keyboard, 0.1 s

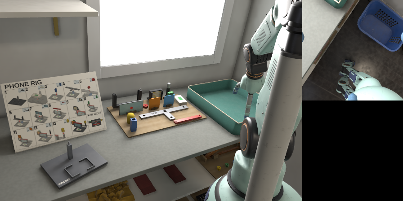R 449 466 900, 27 91 30, 57 10 -82, 142, tips 0 -82 147, 71 41 147, -71 41 147. Base. Camera 772, 4 48 88, 100 -8 0

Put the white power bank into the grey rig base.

B 10 -5 -2.2
